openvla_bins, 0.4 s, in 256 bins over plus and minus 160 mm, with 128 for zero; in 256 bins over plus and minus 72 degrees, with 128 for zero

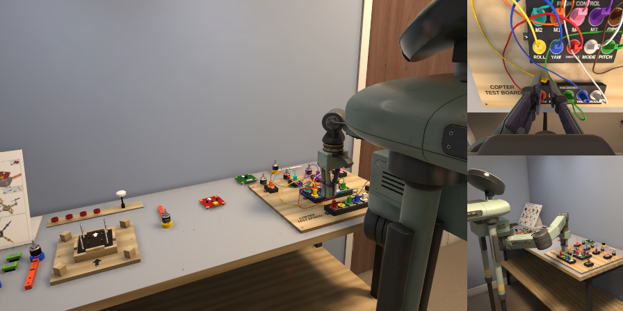R 327 121 1081, 4 94 33, 93 -16 34, 14. Base. Camera 539, -5 -95 -31

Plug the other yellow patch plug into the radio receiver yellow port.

118 109 122 129 172 143 30 128 128 128
